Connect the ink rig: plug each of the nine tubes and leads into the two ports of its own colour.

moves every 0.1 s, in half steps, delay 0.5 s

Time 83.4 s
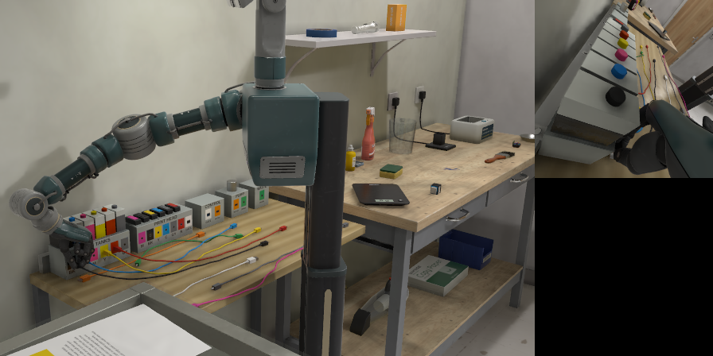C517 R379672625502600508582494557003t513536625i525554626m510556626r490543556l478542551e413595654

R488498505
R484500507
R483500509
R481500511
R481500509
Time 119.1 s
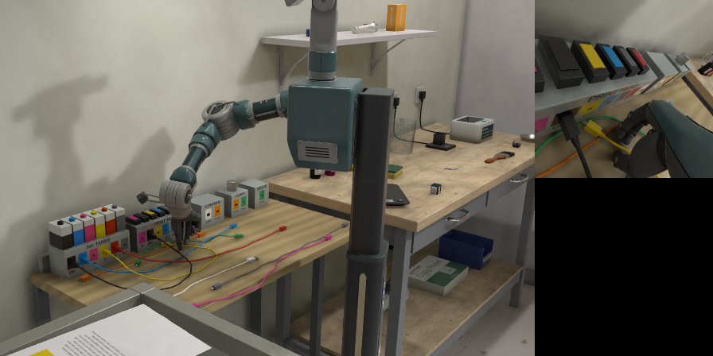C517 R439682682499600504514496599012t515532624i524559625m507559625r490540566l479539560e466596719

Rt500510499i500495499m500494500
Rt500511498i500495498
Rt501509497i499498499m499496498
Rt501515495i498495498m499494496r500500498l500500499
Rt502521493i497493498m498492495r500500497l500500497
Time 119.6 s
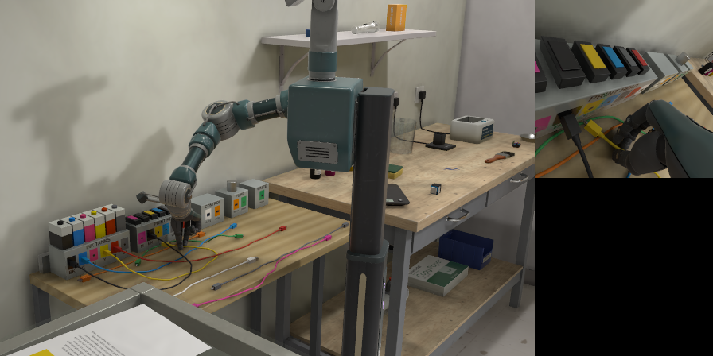C517 R439682681499600504514497599002t514535626i524552626m507552626r490540566l479539560e466596719

Rt502523492i497492497m499491495l501500497
Rr500500497
Rr500500497l501501498
Rl500500498
Rt502521493r500500497l500500498
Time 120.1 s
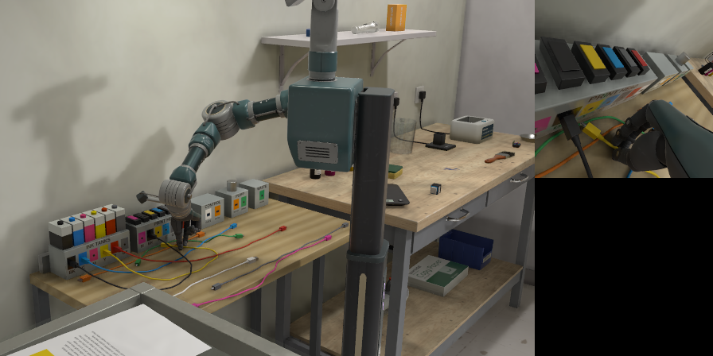C517 R439682681499600504514497599000t514536626i524549625m507550626r490540565l479539559e466596719

Rl500500498
R504500502502502500500r500500497l500501498
R506492502502504500500l500501498
R512480499502508500500r499501498l500501498
R521468492500510500500
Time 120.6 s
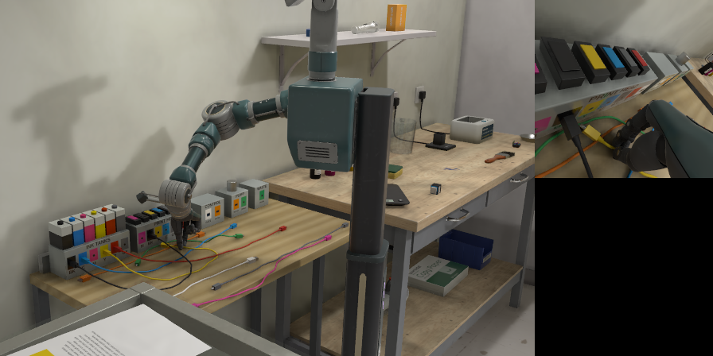C517 R439682682499600504515497599000t514537626i523549625m508550626r491540561l479540555e466596719

R541474487500514500500l500501499
R561488483500518500500r500501499
R569502479502520500500
R563508479502520498500r500502499
R533514485500514498500
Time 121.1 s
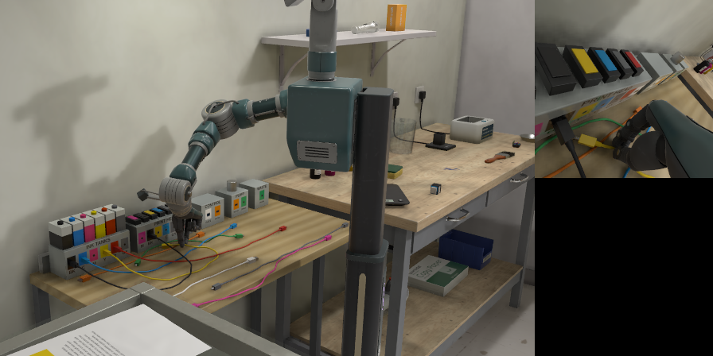C517 R441678682499600504519496598000t514537626i523549625m508550626r490541557l479541552e466595720

R492516495500504500500
R474514500500498500500
R478508500
R490504499500498500500
hold
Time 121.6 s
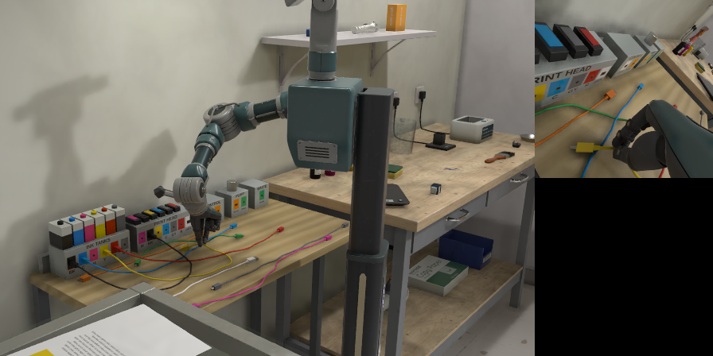C517 R455678677500600505535496594000t514538626i523549625m508550626r490543556l478542551e467599721

hold
hold
hold
Rt502515495i500497499m498495497r500500501l500500501
Rt501504497i501506500m499504498r500499504
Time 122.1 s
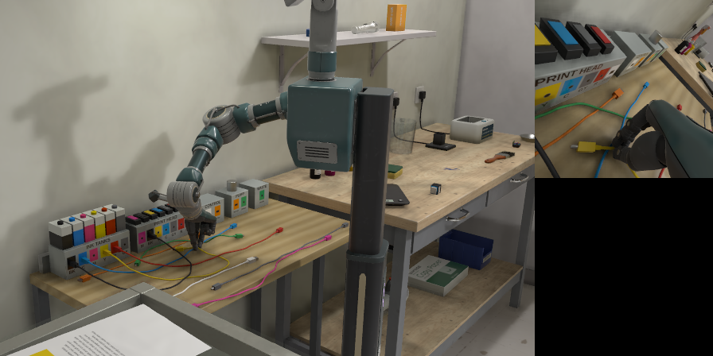C517 R451680678500600505533495594000t514538626i523548625m508550626r490543556l478542551e467599719

Rt501494499i501515502m499512499r500498508l501498504
Rt500491499i501515500m499513499r500499505l501498507
Rt500490500i500512500m499511500
Rt500495500i500505499m499504500r500500502l500499504
Ri500501500
Rr500500502
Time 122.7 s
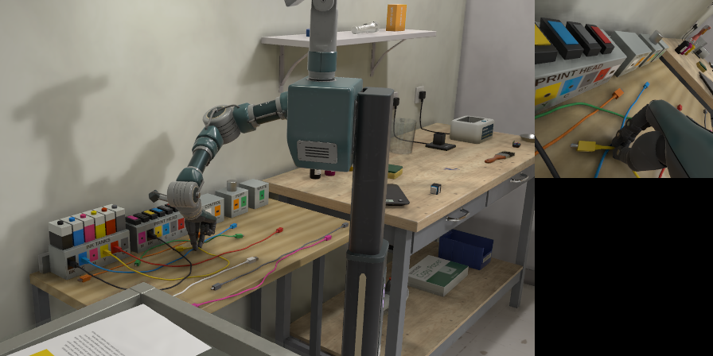C517 R451680678500600505533495594000t515538625i524551625m507553625r490542559l478542552e467599719

R500492500r500500502
R500480500
R496468502r500499501
R492458505e493466509
R490458507e490458505
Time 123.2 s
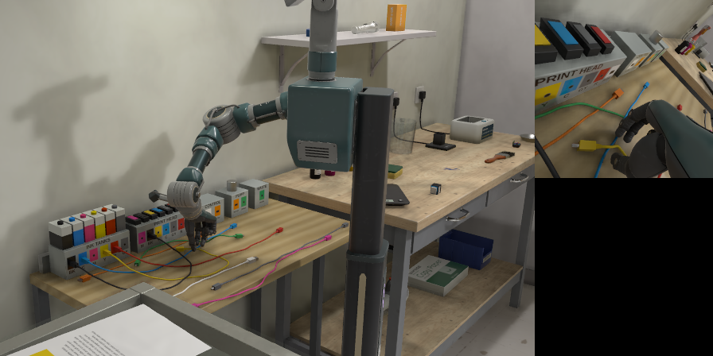C517 R451680678500600505533495594022t515529624i524565625m506565625r490541564l479539559e467599719

R492468507e492462505
R496482502e496478502
hold
hold
hold
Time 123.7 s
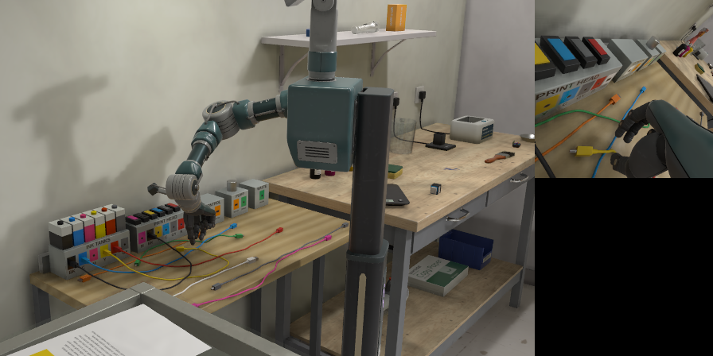C517 R449673679500600505533496594021t515528624i524565625m506565625r490540566l479539560e465592721

hold
R498502498500494502500
R496506496500488502500
R492508495500480504500
R489512493500474506500
R485514491502466506500
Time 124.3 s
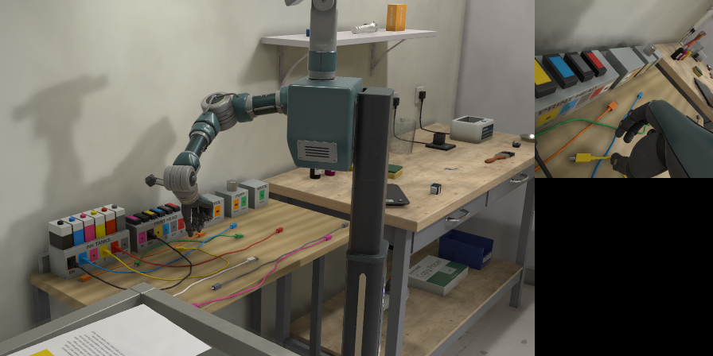C517 R448670679500600505533495594021t515528624i524565625m506565625r490540566l479539560e465590721

R483518489502462506500e499506492
R483516491502464506500e502512498
R487514493500470506500e502512500
R492508495500480506500e502508502
R496506496500488504500e500500500
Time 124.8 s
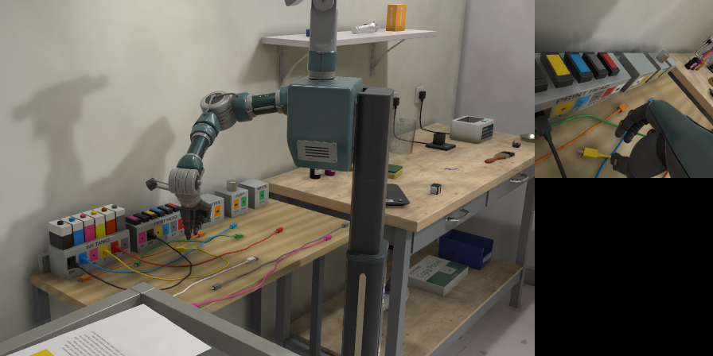C517 R445673678495600505514496599021t515528624i524565625m506565625r490540566l479539560e464589719

R500502498500492502500
hold
hold
R500500498
R500502498t500502500i500498500m500498500
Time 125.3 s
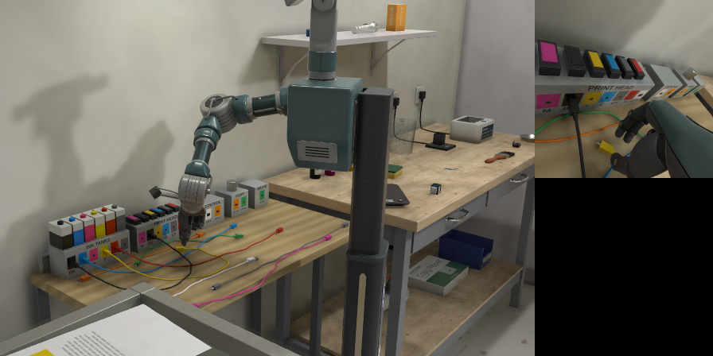C517 R442676677490599504490495599021t515528624i524565625m506565625r490540566l479539560e464591719

R496508498t500504499i499498500m500499500e504518500
R492516497t501511497i499495499m500496499r500501498l500501498e506526500
R494520498t500502500i500499500m501500500r500501500l501500500e506528498
R498520498t500506499i500497499m500497499r500500499l500500499e506524500
R502518500500502500500t499495502i500502501m500501501r500500501l500500501e506522500
R502514500
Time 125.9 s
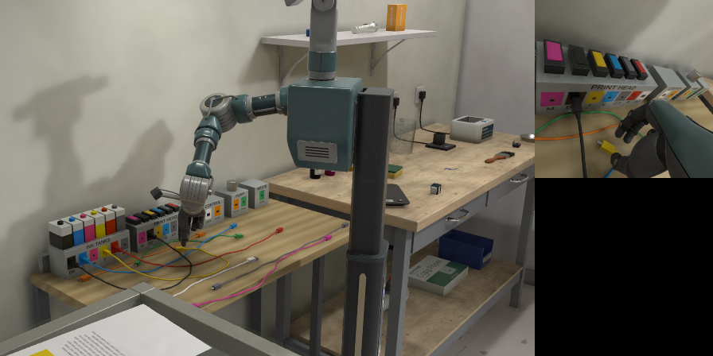C517 R441677677490599504488495599018t515530624i524563625m506564625r490540566l479539560e464591719

R502510500t500494501r500500501
Rt500498500i500501500
Rt500497500
hold
Rt500501501i500496500m500498501
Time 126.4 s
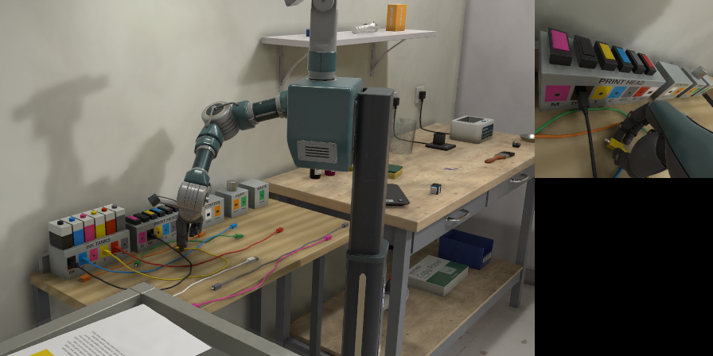C517 R440682677490599504489495599015t515533624i523562626m506563625r490541566l478539559e466597719

Rt500503501i500494500m500496501
Rt500504500m500495500
Rt500506500i500494500m500494500
Rt500501500i500499500m500494500
Rm500495500
Rt501507498i499494498m500497498
Rt502519493i498489496m499493496r500500498l500500498
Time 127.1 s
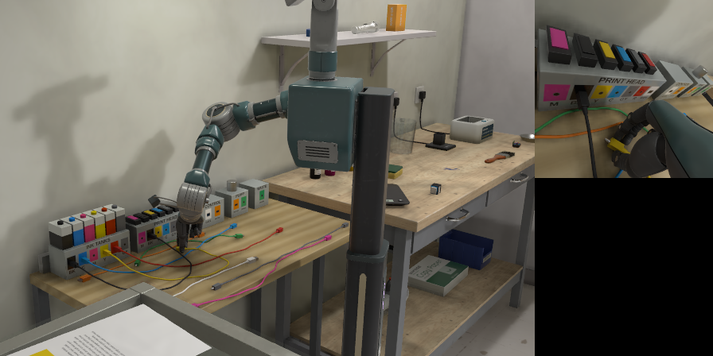C517 R440682677490599504489495599011t515533625i524558626m506561626r490540566l478539559e466597719

Rt503529488i497485494m499489494r500500497l501500497
Rt504531486i497484493m499487493r500500497
R502500498r500500497l501501497
R502492500r500500497
R502480498r500500497l500500498
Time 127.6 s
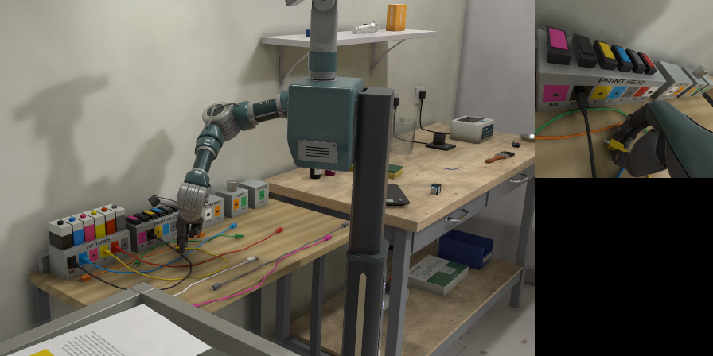C517 R440682677490599504489495599006t515535625i524556626m506556625r490540566l478539559e466597718

R500460498502508500500r500500497l500500498
R498446496502520500500
R494444496500534500500r500501497l500501498
R490452495500544498500
R490470495500550498500e501514486
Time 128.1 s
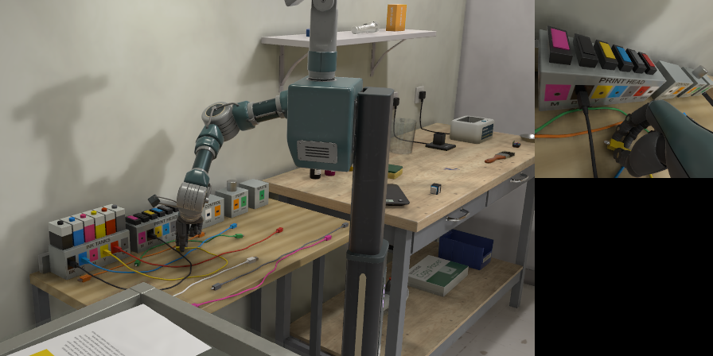C517 R440680677490599504489495599004t514537624i526555625m506556625r490540561l479540555e466596719

R490486495500554498500r499501499l500501499e507538485
R490496495500554498500e507534481
R490500495500554498500e500516476
R490502495500552500500r500501499e496504476
R490502497500548500500e499504482
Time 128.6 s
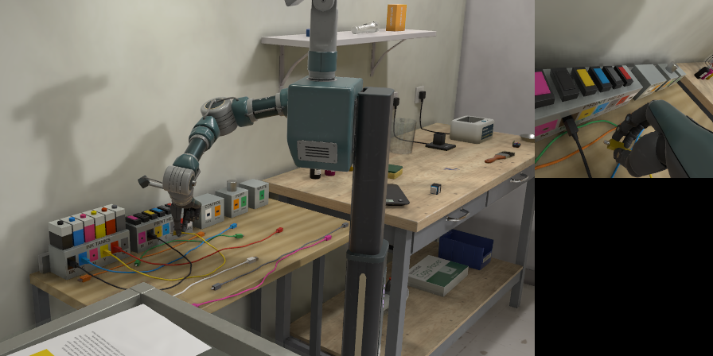C517 R438668676492599507522495598004t514537624i526555625m506556625r490541557l479541552e465594718

R486508503500538500500
R483516509500528500500
R485520509
R488516507500504502500
R496508504
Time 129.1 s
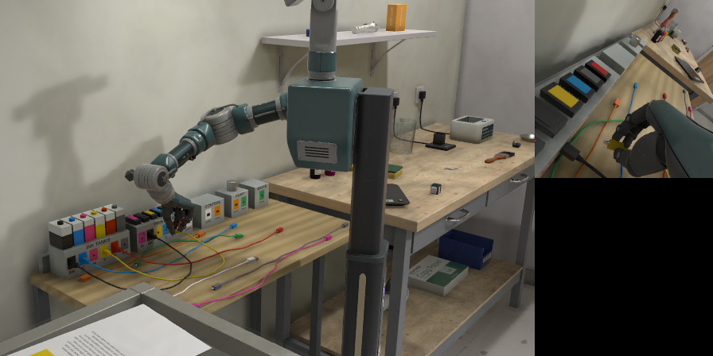C517 R435668675497600509565494576004t514537624i526555625m506556625r490542556l478542551e465599712

R500502502
R502500500
hold
R500500500
R492502505498506498500
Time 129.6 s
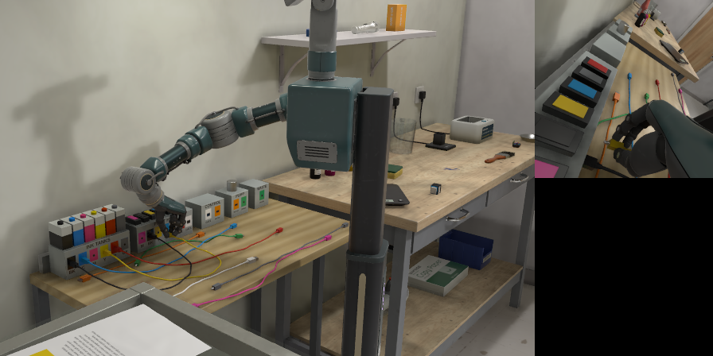C517 R431672677498600510574495567004t514537624i526555625m506556625r490543556l478542551e466601710

R483504511498512498500
R483504513
R487502511
R491498509500500500500
R492498507
R492500505
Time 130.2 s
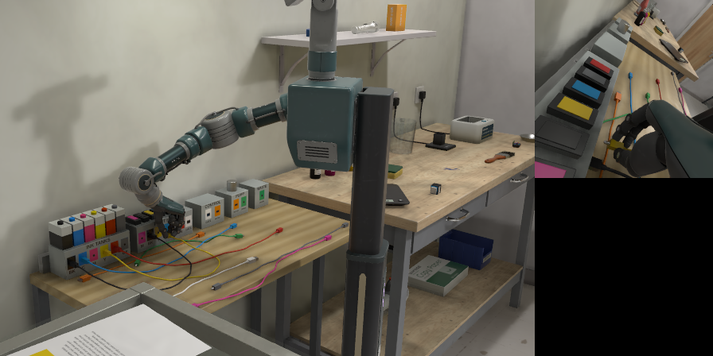C517 R429672679500600509577494564004t514537624i526555625m506556625r490543556l478542551e466601709

R492500505
hold
hold
hold
R492500505
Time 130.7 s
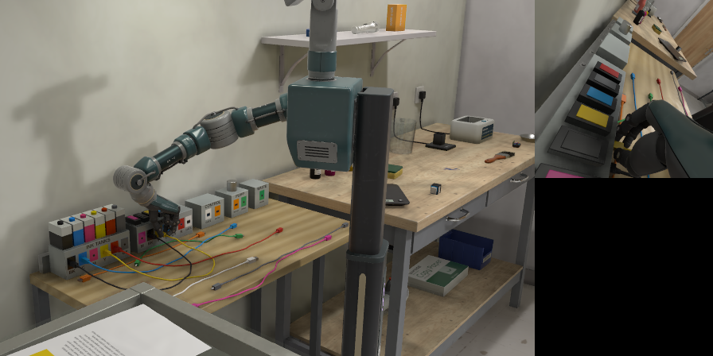C517 R426673681501600509578494563004t513537624i526555625m506556625r490543556l478542551e465601708

R488500507
R487500509
R487500509
R485500509
R485500509
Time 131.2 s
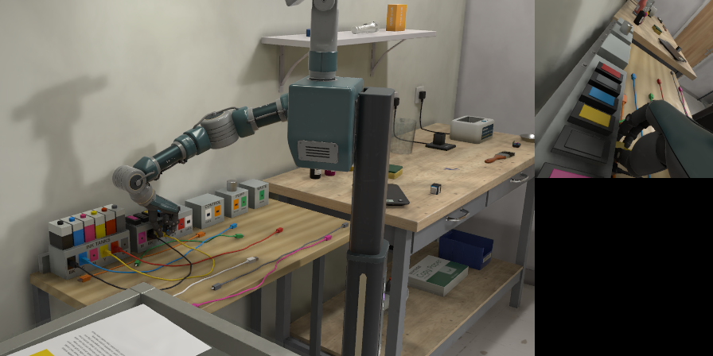C517 R425673681501600509578494563004t513537624i526556626m506556625r490543556l478542551e465601707

R486500507
R486500507
hold
hold
R496500502
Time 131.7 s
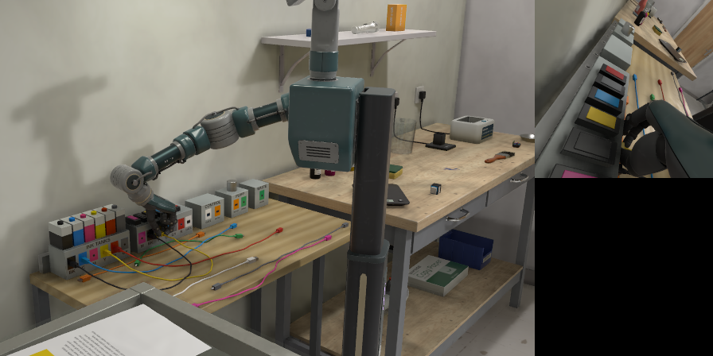C517 R424673682501600508578494563004t513538623i526557626m505558625r490543556l478542551e465600706

R502500498
R502500496
hold
R502500498
hold
hold
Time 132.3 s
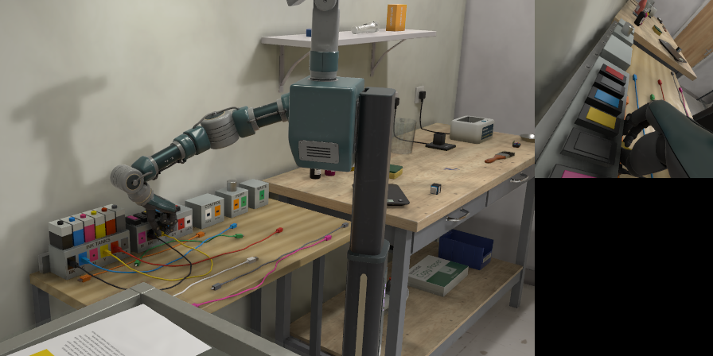C517 R424673682501600509578494563004t513538623i526557626m506558625r490543556l478542551e465600706

Rt505527488
Rt504520492i496489495m500490495r500500502l500499501
Rt502505498i497498498m500499498r500499504l501497503
Rt501494500i499505499m500504500r500499506l501498507
Rt501492501i500505500m500505501r500499504
Rt502492501i499505500m500504501l500500504
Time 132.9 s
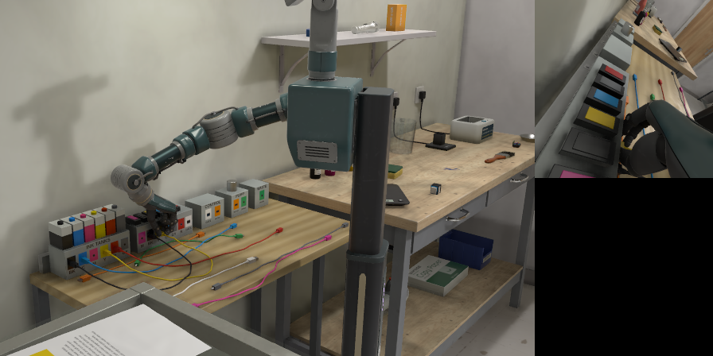C517 R424673682500600509578494563004t514538624i526557626m506558625r490543557l478542551e465600707

R502498498t501494501i499502500r500500502
R502494498r500500502l500500502
R506490496t500494501m500499499r500500502
R518480493500504500500r500500502
R532472496500510500500
R550478518502524500500t499500500r500499501
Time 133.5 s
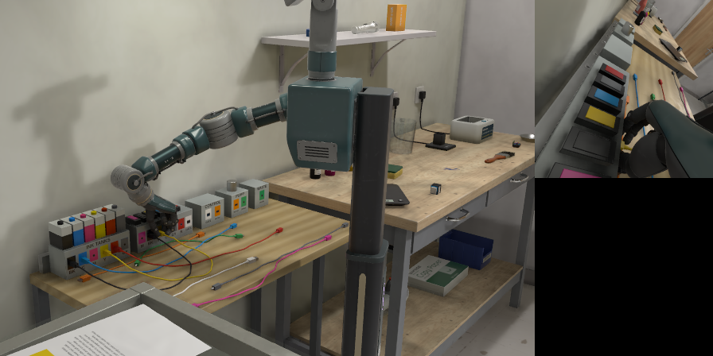C517 R424673682500600509578494563015t515534624i524563625m506563626r490541562l479539558e465600707

R563490543502540500500t500502500r500499501e514490585
R575496563500550500500e520474605
R579496570500556500500t500502500e526458612
R582498574502558500500e536454612
R582498574502560500500e550468611
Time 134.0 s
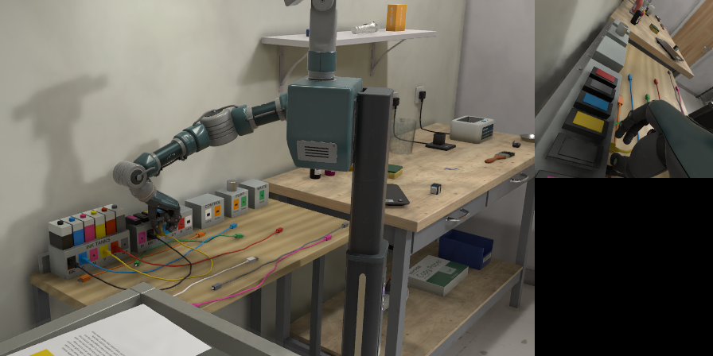C517 R429668681500600509581495559020t515528625i524563625m506563625r490541565l478539560e466599715

R582500572502560498500e568484611
R580504574502558498500
R580508572502556498500
R575514567500554500500
R562522554500548500500e587514566
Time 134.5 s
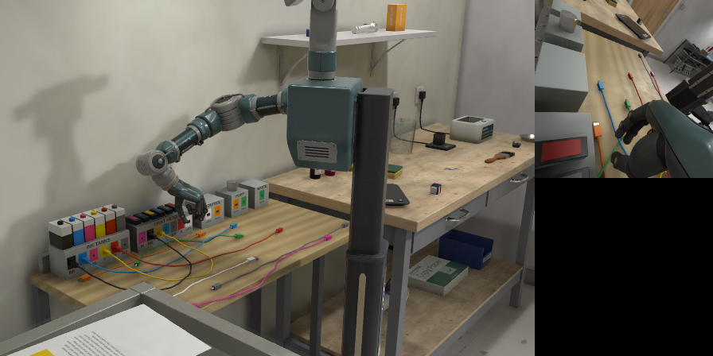C517 R449667699503599510599495515017t515531624i524563625m506563625r490540566l478539560e475590745

R545528539502538498500e569520543
R524530520502524498500e538516519
R506528506502514500500
R500518498
R500506498500502500500
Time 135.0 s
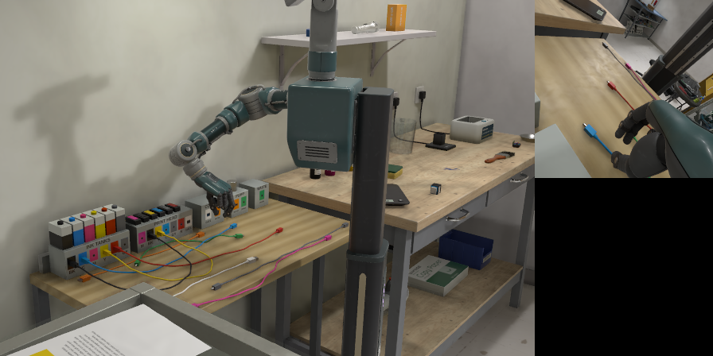C517 R471670720508599507591496460017t515531624i524563625m506563625r490540566l478539560e498590769

hold
hold
R504506504
R506516506
R506520504
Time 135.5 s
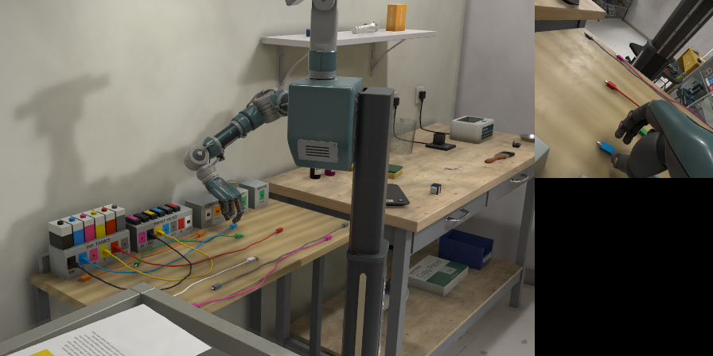C517 R474676722510599507586495448017t515531624i524563625m506563625r490540566l478539560e503593771

R504520500
R502518498
R500514498
R500508498
hold
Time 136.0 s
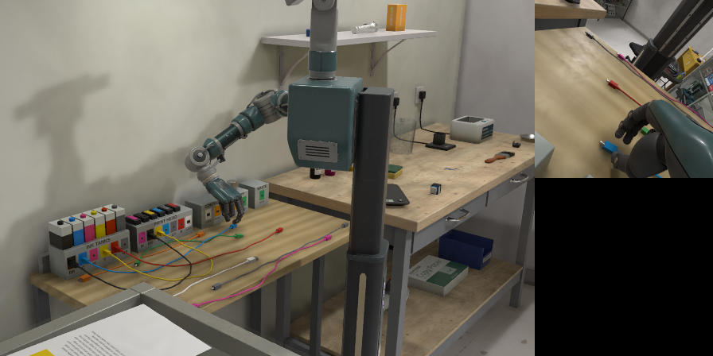C517 R475678724510599507585495448017t515531624i524563625m506563625r490540566l478539560e504595771

hold
Rt500504500i500496500m500496500
hold
Rt500505500i500496500m500496500
Rt500506499i500496500m500496500
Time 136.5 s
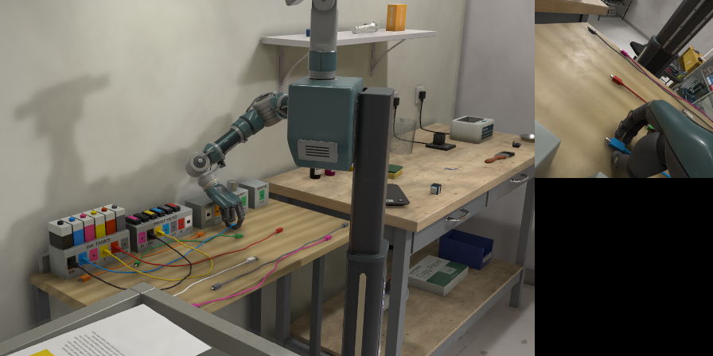C517 R475682724510599507585495448017t515531624i524563625m506563625r490540566l478539560e503596771

Rt500506499i500496500m500496500
Rt500501499i500495500m500501500
Rt501512496i499496498m500496498r500500499l500500499
Rt502523491i498492496m499491495r500500497l501500497
Rt503531486i497488494m499487493
Rt503529488r500500497l501500497
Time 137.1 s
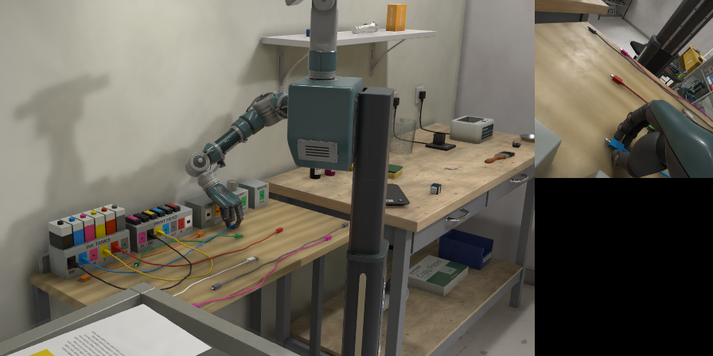C517 R474682724510599507585495448009t515534625i524558625m506558625r490540566l478539560e503596771

R502494498t503520493i498490496m500491496r500500497l501500497
R502484498r500500497
R503470490500498500500t502518493r500500497l500500498
R508456473500492500500r500500497l500500498
R514448449500482500500l500500498
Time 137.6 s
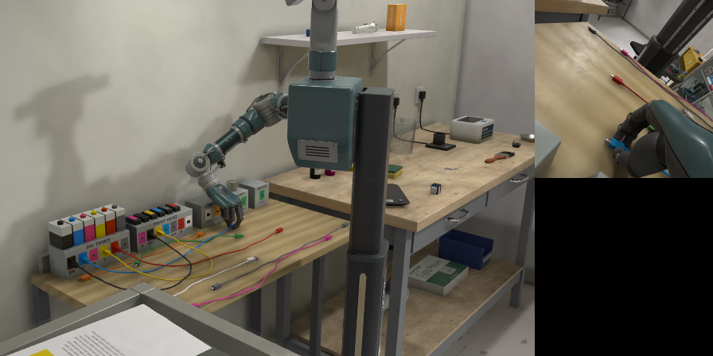C517 R475682724510599507585495448005t515537623i523557625m505557624r490540563l479539557e503596771

R520450422500472500500
R527456400500464500500r500501498l500501498
R530466389498460500500
R522474386498456498500
R505478383498454498500t503521491i498489496m500490495r499502499l500501499e409506405
